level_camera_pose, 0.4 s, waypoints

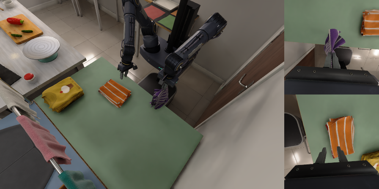R -82 815 644, -17 97 -20, -64 -26 -73, 35. L 189 694 476, 0 100 1, -75 -1 66, 3. Base. Camera 1747, 6 86 51, 100 -7 0
R479704411483597480436474427035 L547674369500600501425499566003 B500500500

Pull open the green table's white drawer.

R479704411483596480437474427035 L547674369500600501425499566001 B399465500
